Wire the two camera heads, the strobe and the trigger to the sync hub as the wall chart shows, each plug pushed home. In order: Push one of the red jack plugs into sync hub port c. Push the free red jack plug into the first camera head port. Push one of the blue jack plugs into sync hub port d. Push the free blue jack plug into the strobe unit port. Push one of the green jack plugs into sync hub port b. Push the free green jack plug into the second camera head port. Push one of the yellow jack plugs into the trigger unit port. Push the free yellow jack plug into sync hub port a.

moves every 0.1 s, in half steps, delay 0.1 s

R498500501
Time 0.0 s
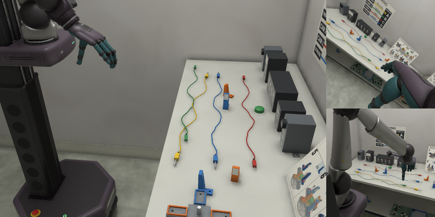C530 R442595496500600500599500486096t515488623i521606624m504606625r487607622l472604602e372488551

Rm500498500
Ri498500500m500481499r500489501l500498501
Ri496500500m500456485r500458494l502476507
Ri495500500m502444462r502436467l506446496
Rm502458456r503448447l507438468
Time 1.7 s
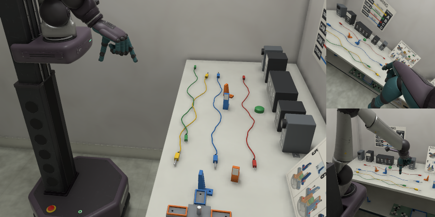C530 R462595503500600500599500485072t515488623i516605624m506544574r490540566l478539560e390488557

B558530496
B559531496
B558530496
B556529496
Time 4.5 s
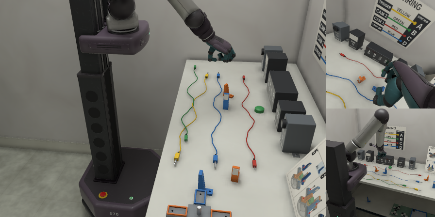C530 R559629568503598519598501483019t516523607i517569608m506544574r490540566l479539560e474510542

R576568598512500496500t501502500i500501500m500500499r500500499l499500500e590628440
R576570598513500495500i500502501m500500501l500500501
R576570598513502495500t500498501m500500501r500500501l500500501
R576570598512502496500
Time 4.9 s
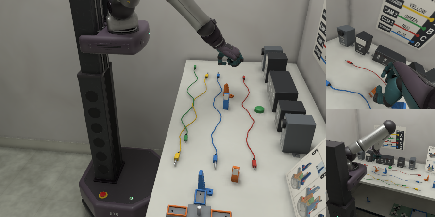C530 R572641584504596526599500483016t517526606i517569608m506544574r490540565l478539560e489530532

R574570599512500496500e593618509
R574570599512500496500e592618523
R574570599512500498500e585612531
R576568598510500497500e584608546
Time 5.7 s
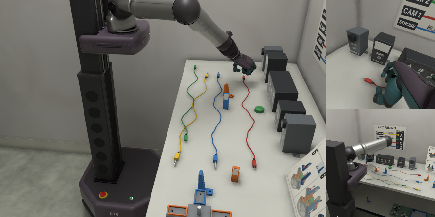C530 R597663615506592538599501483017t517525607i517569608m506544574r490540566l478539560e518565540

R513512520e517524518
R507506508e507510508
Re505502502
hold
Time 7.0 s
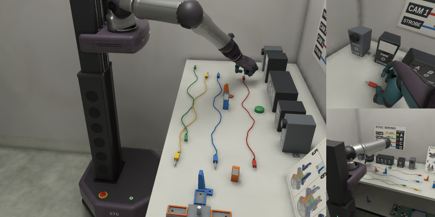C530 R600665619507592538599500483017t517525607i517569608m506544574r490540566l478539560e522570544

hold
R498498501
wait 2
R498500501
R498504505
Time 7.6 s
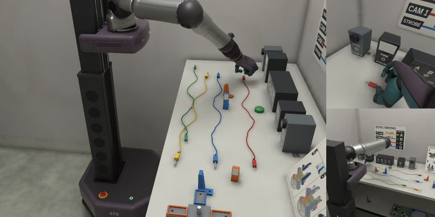C530 R600665619507592538599500483017t517525607i517569608m506544574r490540566l478539560e522570544

R499508507
R499510510
R500510509
R500508509
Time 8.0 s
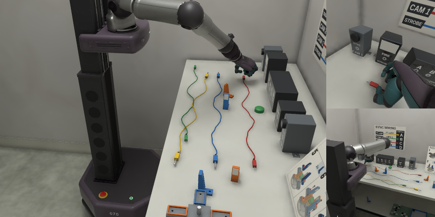C530 R600667620506592538599500483017t517525607i517569608m506544574r490540566l478539560e522571545

R500508509
R499510510
R499510510
R500512509
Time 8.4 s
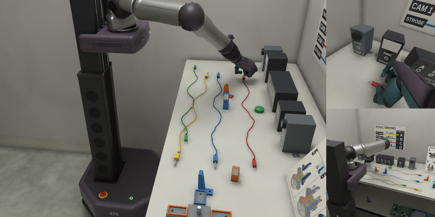C530 R600668622507592538599500483017t517525607i517569608m506544574r490540566l478539560e523573546

R499512507
R499512507
R500512504
R499512503
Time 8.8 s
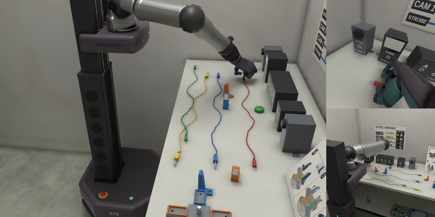C530 R600671623507592538599500483017t517525607i517569608m506544574r490540566l478539560e524575547

R498512501
R498512501
R498512501
R498514501
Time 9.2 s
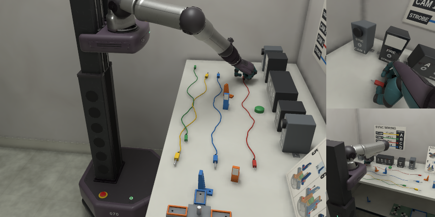C530 R601673623507592538599500483017t517525607i517569608m506544574r490540566l478539560e524577548

R498514501
R497514499
R497514499
R497514499
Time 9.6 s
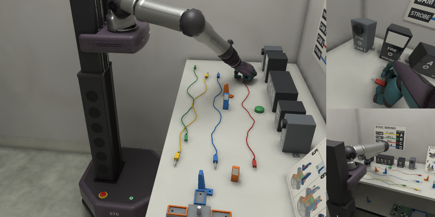C530 R601675624507592538599500483017t517525607i517569608m506544574r490540566l478539560e524579548

R497512499e497520499
R497498499e500500500
R500498500
Ri499500500
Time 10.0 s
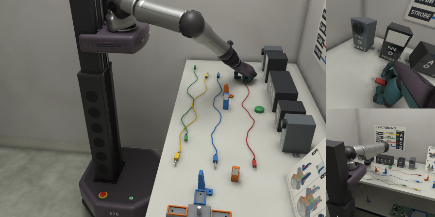C530 R601676623507592538599500483016t518525606i517569608m506544574r490540566l478539560e524581548

hold
R497498499t499500500
hold
Rt500505500i501495500
R499496498
hold
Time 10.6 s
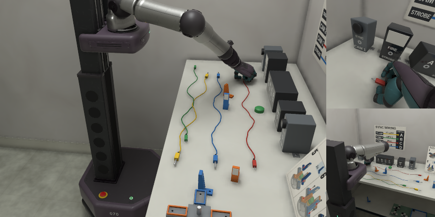C530 R601676624507592538599500483013t517527606i517567608m506544574r490540566l478539560e524580548

Ri500495500
Rt500501500i500495500
Rt500502500
Rt500503500i500495500
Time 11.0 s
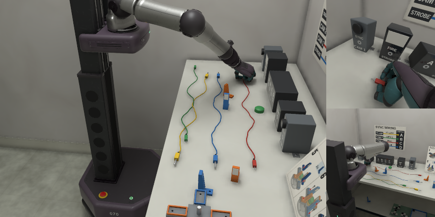C530 R601676623507592538599500483007t517530606i518561608m507544574r490540566l478539560e524580548

Rt500504500i500495500
Rt500504500
Rt500500499i500499500
Rt501506496i501493496m500500498r500500499l501500498
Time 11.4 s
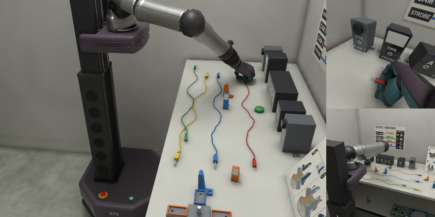C530 R601676623507592538599500483002t517533607i518557608m507544574r490540566l478539560e524580548

Rt502513493i503487492m500500497r500500497
Rt502517491i503485489m500500497l501500497
R497494499t502516491m500500497r500500497
R497472499t502518491i504483489m500500497r500500497l501500497
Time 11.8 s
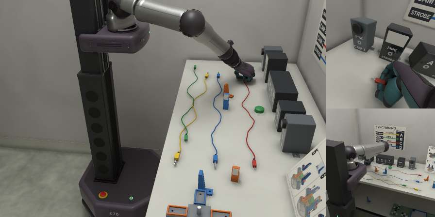C530 R601676623507592538599500483001t518534606i519557608m507544571r490540563l479539557e524580548

R495446496501504497500m500500497
R494412489501510497500m500500497r500500497l500500498
R490388481500516500500t502517490i504482488m500500497r500500497l500500498e484418479
R486372469500522500500
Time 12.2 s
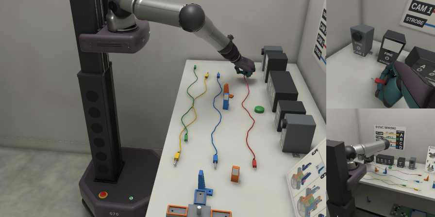C530 R600666623509592538598499480001t517534606i518557609m507544567r490540560l479539554e524574547

R480370463501524502500m500500497r500501498l500501498
R476370456500528500500e462398475
R473372451500530500500e456402478
R471374443500530500500m500501498r500501499l500501499e446402477
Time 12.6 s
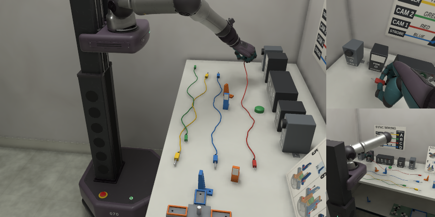C530 R598645616514592537594499466001t517534606i518557609m507544564r490541558l479540552e519558542

R470376437501532502500e442404481
R466380437501534502500e437402484
R461382437501534502500r499501499l500501499e433406490
R452382444500536500500e429406495
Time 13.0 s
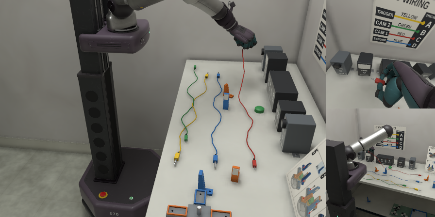C530 R593625606521592534586500449002t517534606i518557609m507545562r490541557l478541552e509542538

R440386453500536500500e423406501
R422394469500536500500e426410510
R407408489501536502500e433416518
R392430515501536502500e451424531
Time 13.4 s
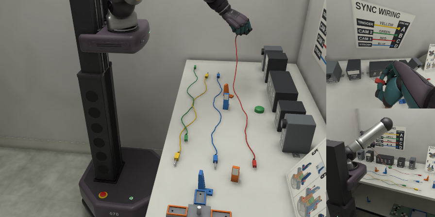C530 R584606599528592529574499432002t517534606i518557609m507545562r490542556l478542551e497526538

R385454535499538503500e473434542
R385480548498536501500
R396504547498534501500
R424532527500532500500
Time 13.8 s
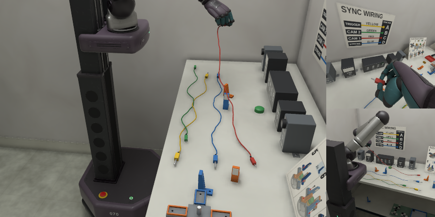C530 R566599604533592523558500418002t517534606i518557609m507545562r490542556l478542551e491515544

R458558498500530500500
R498578467501530502500e562538510
R529588444501534502500e566556496
R551590429500536500500e565566490
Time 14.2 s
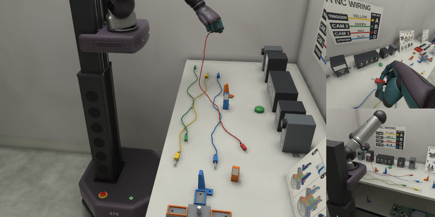C530 R560609603536592517543500409002t517534606i518557609m507545562r490542556l478542551e498514550

R560590422500536500500e559570491
R566586421500536500500e554572491
R568584420500536500500e550574491
R573582420500536500500e549576494
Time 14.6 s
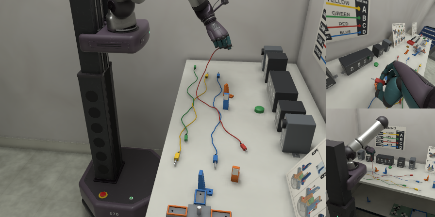C530 R570624590538592510523501403002t517534606i518557609m507545562r490542556l478542551e508526548

R572584423500534500500e546576498
R573586424499532498500e546580500
R572588427499530498500e545584503
R571590430499530498500e545590508
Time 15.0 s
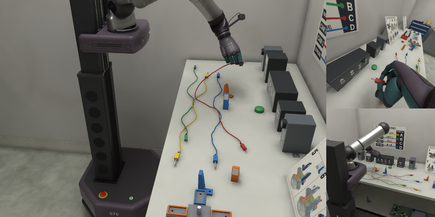C530 R583638577539592502504501400002t517534606i518557609m507545562r490542556l478542551e515538547

R571594434500528500500
R570598440500526500500
R565598449500522500500
R552586463499514498500
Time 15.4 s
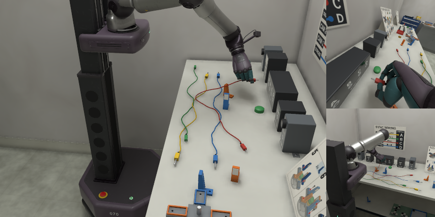C530 R595654566539592496488501401002t517534606i518557609m507545562r490542556l478542551e523553548

R538566477499508498500
R521542489
R512522496
hold
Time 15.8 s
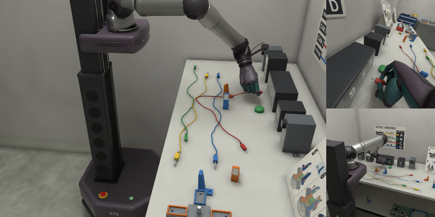C530 R601665562539592493483500402002t517534607i518557609m507545562r490542556l478542551e527564552

hold
Rt502517491i504482487r500501499
R497500499
hold
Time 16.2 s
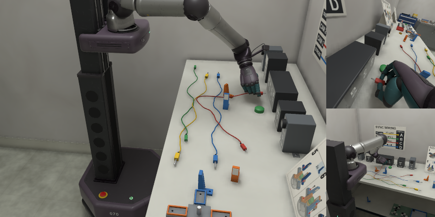C530 R602666562539592493483500402002t517534607i519557609m507545562r490543556l478542551e528565553

hold
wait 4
R508498498500502500500
R520498496501506502500
R527498495
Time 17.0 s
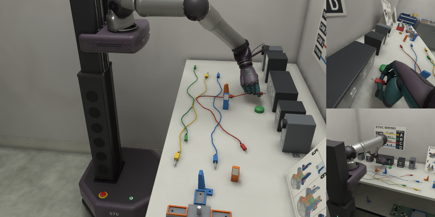C530 R602666561539592493482500402002t517534607i519556609m507545562r490543556l478542551e528565553

R527498495
R522498495500502500500
R519498497
R512498498
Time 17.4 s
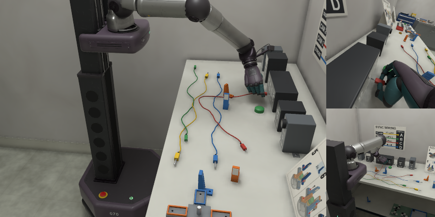C530 R607666561538592493480501402002t517534607i519556609m507545562r490543556l478542551e529567555

hold
hold
hold
R509496500
R516496500
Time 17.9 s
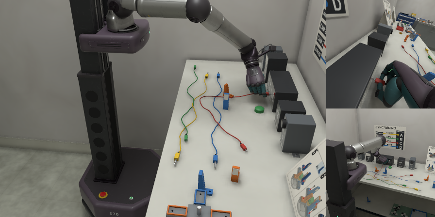C530 R608666560538592493480501402002t517534607i519557609m507545562r490543556l478542551e530568556

R521494500
R522496499
R526494497
R528496496
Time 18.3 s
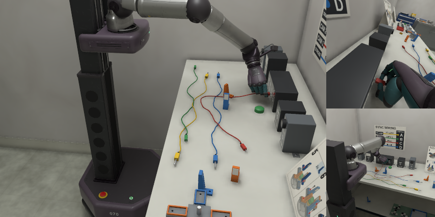C530 R610666560538592492479500402002t516534607i519557609m507545562r490543556l478542551e531569557

hold
R518496499
hold
hold
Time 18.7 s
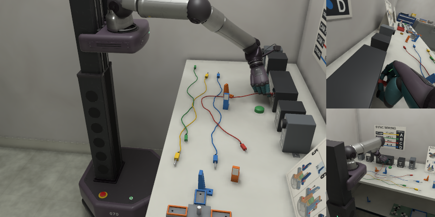C530 R612666560538592492479500402002t514535606i519557609m507545562r490543556l478542551e531570559

hold
R503498501t503508496i502490494
R497498499t501500500i500499500
Rt500498500i500502500
Rt500495502i499504500
Rt501493501i499507499m500499503r500499502l500499501
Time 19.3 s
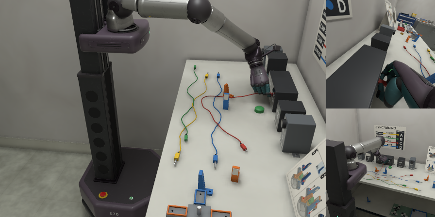C530 R613666560538592493480500402003t514534606i518558609m507545562r490543556l478542551e531570558

R493496499t502498500i500503499m500499505
R482476496500502500500t502495500i499507499m500499507r500498506l501498505
R471454488500504500500t501498499m500500506r500499504l501499504e483466473
R456432465500514500500t501497499m500500506e474452460
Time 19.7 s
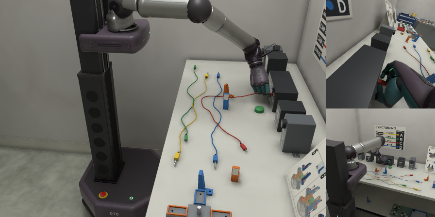C530 R612665560538592493480500402010t516529607i518564608m507543567r490541558l478540552e531569558

R443426440500526500500i500501500r500500502l501498503e464450451
R436430414500538500500t501500500m500500503r500500502
R432440400500544500500r500500502l501499503
R433448393500548500500r500500502
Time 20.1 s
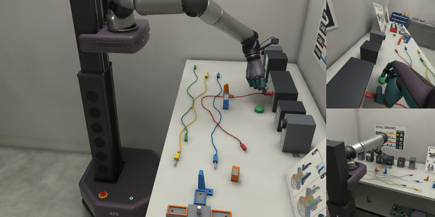C530 R604654552537592488468501405015t517526606i517568608m507543573r490541562l479538557e525560550

R436454394500548500500r500500502
R439456396500548500500r500500502l500501501
R440458398500550500500
R441458400500550500500r500499501
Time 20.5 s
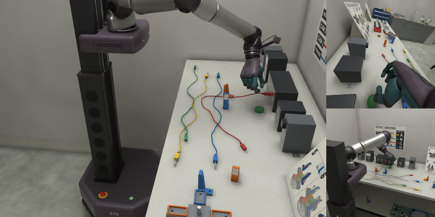C530 R593646534533592478444501417015t517526607i517568608m507543574r490541565l479538559e518555543

R442460402500550500500
R444458401500550500500e470500471
R443458399501550502500
R438456395501550502500
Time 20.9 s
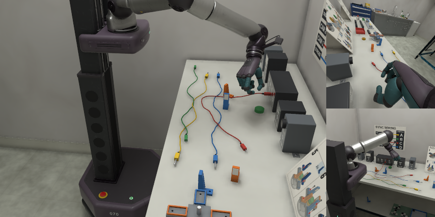C530 R584639517526592470423501437014t517526607i517568608m507543574r490540566l479539559e513553538

R438456393500548500500
R436454389498548501500
R437454391498544501500
R444460405500536500500
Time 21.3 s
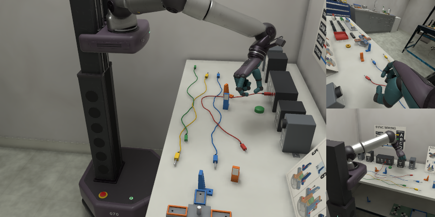C530 R573632498516592465408501461014t517526607i517568608m507543574r490540566l479539559e508553533

R455468424500526500500
R471480454
hold
hold
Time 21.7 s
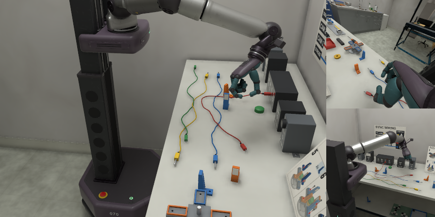C530 R565627485509592463403501477014t517526607i517568608m507543574r490540566l479539559e505553531

R497496499
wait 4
R499498503
R499498503500502500500
hold
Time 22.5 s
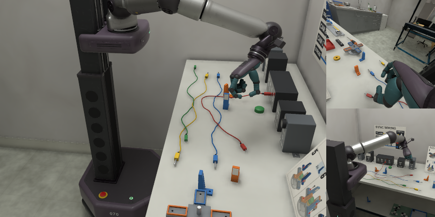C530 R565626484509592462402500478014t517526607i517568608m507543574r490540566l479539559e505553531

hold
hold
R497500504
R497508504e500512500
R499524503e500528500
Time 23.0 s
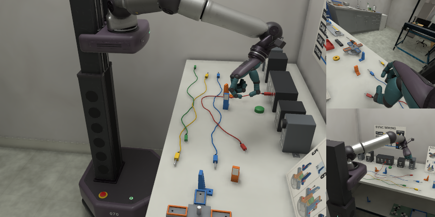C530 R565626484509592462402500479014t517526607i517568608m507543574r490540566l479539559e506553531

R498542501e502544499
R498552501e503550501
R498552501e503552501
R499548503e501550502
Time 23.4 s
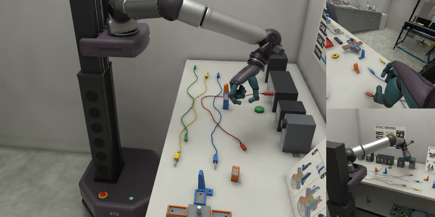C530 R565633484509592462402500479014t517526607i517568608m507543574r490540566l479539559e506559531

R498548501e501550502
R498546501e501550502
R498548501e501552502
R499544503e499550503
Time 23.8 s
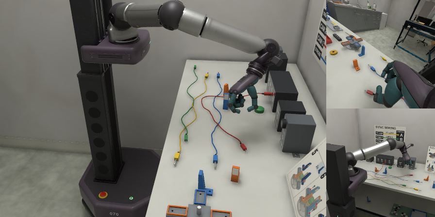C530 R565642484509592462402500479014t517526607i517568608m507543574r490540566l479539559e506567531

R497532504e498542501
hold
hold
R498500501
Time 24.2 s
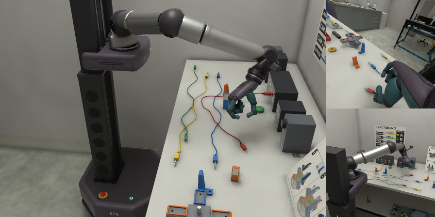C530 R565647484509592462402500479014t517526607i517568608m507543574r490540566l479539559e506574531

hold
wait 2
R498518501
R498540501
R499570503
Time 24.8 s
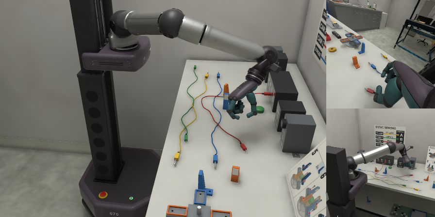C530 R565647484509592462402500479014t517526607i517568608m507543574r490540566l479539559e506575531

R501586502498498501500
R501582502
R501562502
R499538503
